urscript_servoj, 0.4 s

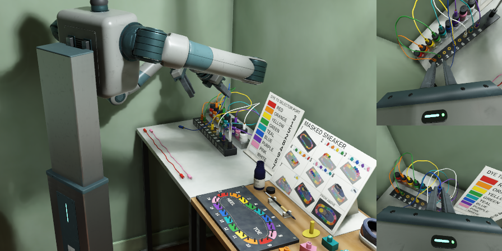R joints 70 29 -93 112 23 -91 97, 684 -122 1082, 70 -14 -70, -18 -98 1, 12. L joints 32 6 -15 95 24 -97 -39, 706 118 1022, 36 -27 -89, -84 -52 -18, 23. Torso joints 927. Base. Camera -1036 -1378 1813, 69 61 -39, 66 -75 -1
servoj([1.2195, 0.4990, -1.6250, 1.9552, 0.4027, -1.5871, 1.6885]) # right
rq_move(230) # right
servoj([0.5551, 0.1044, -0.2633, 1.6513, 0.4134, -1.6999, -0.6825]) # left
rq_move(209) # left
set_torso([0.927])
set_base([0.000, 0.000, 0.0000])

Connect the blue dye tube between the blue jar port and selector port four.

servoj([1.2195, 0.4993, -1.6250, 1.9563, 0.4024, -1.5877, 1.6890]) # right
rq_move(254) # right
servoj([0.6492, 0.1262, -0.5012, 1.4385, 0.2925, -1.7924, -0.8063]) # left
set_base([0.000, 0.000, 0.0002])
